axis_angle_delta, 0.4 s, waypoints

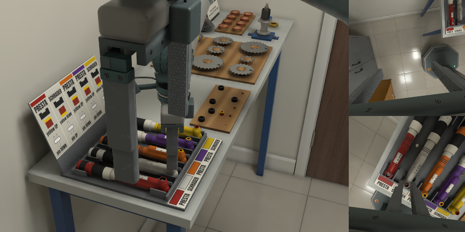R 494 125 911, 0 0 -100, 38 -92 0, 18. L 360 500 1252, 0 0 -100, 0 -100 0, 128. Base. Camera 180 886 1542, 32 -79 -53, -92 -38 1

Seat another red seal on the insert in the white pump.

right position: 0.0 0.0 0.9; rotation: -0.56 -0.82 0.12 0.1
left position: 0.0 0.0 0.0; rotation: 0.81 -0.58 0.06 0.1
base: 0.0 0.0 0.0
